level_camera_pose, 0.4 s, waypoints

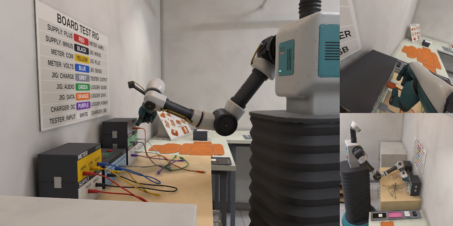R -145 161 1280, -42 90 8, 9 -5 99, 12, tips 17 28 107, 17 66 107, 6 43 73, -10 41 64, -22 40 57. Base. Camera 1198, 0 8 100, 100 1 0
R464540570458590508509495599012t500500500i500500500m500500500r500500500l500500500 B500500500

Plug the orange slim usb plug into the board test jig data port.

R484535543459590486467500594011m500500501r500500501l501499502
